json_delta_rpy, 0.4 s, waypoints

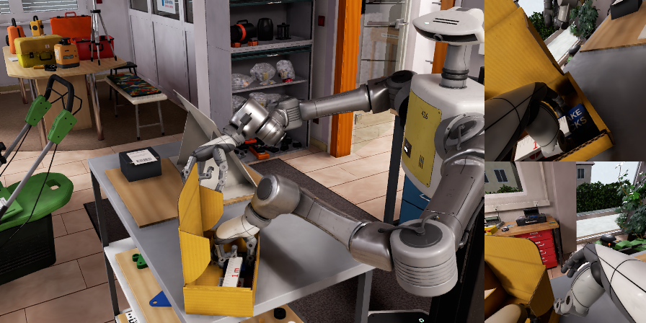R 703 156 174, 7 62 -78, 99 -11 0, 51, tips 13 17 134, 25 84 136, 7 84 135, -11 43 72. L 636 253 21, -3 -8 -100, -100 9 2, 50, tips 13 -15 134, 25 -82 135, 7 -81 135, -11 -43 67. Base. Camera 625 1207 692, -2 -92 -39, -100 3 -2

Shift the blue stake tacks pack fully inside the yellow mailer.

{"right": {"position": {"x": -0.1, "y": 0.2, "z": 0.0}, "thumb": {"thumb_x": 0.0, "thumb_y": -0.2, "thumb_z": 0.0}, "index": {"index_x": 0.0, "index_y": -0.2, "index_z": 0.0}, "middle": {"middle_x": 0.0, "middle_y": -0.1, "middle_z": 0.0}, "ring": {"ring_x": 0.0, "ring_y": 0.0, "ring_z": 0.1}}, "left": {"position": {"x": 1.7, "y": 13.2, "z": 1.3}, "grip": 0.35, "thumb": {"thumb_x": 0.0, "thumb_y": -1.7, "thumb_z": 0.4}, "index": {"index_x": 0.2, "index_y": 0.8, "index_z": 0.0}, "middle": {"middle_x": 0.3, "middle_y": 0.7, "middle_z": 0.0}, "ring": {"ring_x": 0.0, "ring_y": 0.0, "ring_z": -0.3}}, "base": {"forward": 0.1, "left": -0.1, "turn_left": 0.0}}
